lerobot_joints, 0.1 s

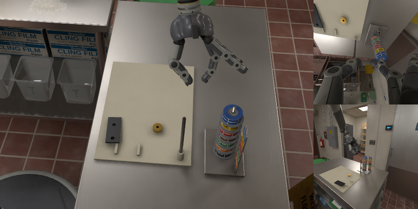R joints 20 46 20 87 148 -72 -118, 662 -212 276, -5 -49 -87, 96 -27 10, 23, tips 0 -25 176, 30 123 158, 0 21 178, -30 121 160. Torso joints 987. Base. Camera 233 -884 1137, 26 57 -78, 91 -41 1
{"j1.pos": 20.5, "j2.pos": 45.7, "j3.pos": 19.6, "j4.pos": 86.8, "j5.pos": 148.5, "j6.pos": -72.3, "j7.pos": -118.1, "grip.pos": 15, "thumb_x.pos": 0.0, "thumb_y.pos": -25.1, "thumb_z.pos": 176.1, "index_x.pos": 30.3, "index_y.pos": 123.4, "index_z.pos": 158.2, "middle_x.pos": 0.0, "middle_y.pos": 21.4, "middle_z.pos": 178.1, "ring_x.pos": -30.3, "ring_y.pos": 120.9, "ring_z.pos": 160.4, "t1.pos": 987.4, "forward.pos": 0.0, "left.pos": 0.0, "turn_left.pos": 0.0}

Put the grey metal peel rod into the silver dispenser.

{"j1.pos": 20.2, "j2.pos": 47.0, "j3.pos": 19.2, "j4.pos": 83.5, "j5.pos": 154.1, "j6.pos": -77.2, "j7.pos": -111.7, "grip.pos": 14, "thumb_x.pos": 0.0, "thumb_y.pos": -23.8, "thumb_z.pos": 175.4, "index_x.pos": 30.3, "index_y.pos": 124.8, "index_z.pos": 156.8, "middle_x.pos": 0.0, "middle_y.pos": 21.8, "middle_z.pos": 177.6, "ring_x.pos": -30.3, "ring_y.pos": 124.2, "ring_z.pos": 157.2, "t1.pos": 986.5, "forward.pos": 0.0, "left.pos": 0.0, "turn_left.pos": 0.0}
